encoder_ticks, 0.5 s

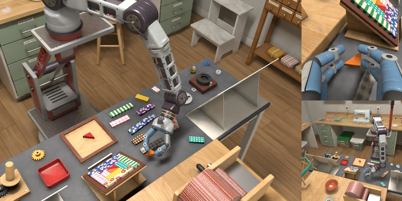R joints -20 80 76 100 -57 62, 793 17 59, 36 -75 -55, -91 -42 -1, 24, tips 18 -20 146, 18 20 145, -18 26 147, -18 -25 147. Torso joints 614. Base. Camera 1393 -540 1200, -53 46 -72, 62 78 5
1825,2962,2909,3188,1396,2756,24,18,-20,146,18,20,145,-18,26,147,-18,-25,147,614,0,0,2048

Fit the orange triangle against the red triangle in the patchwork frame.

1849,2883,3197,2775,1436,3011,24,18,-20,146,18,20,145,-18,20,145,-18,-20,145,614,0,0,2048
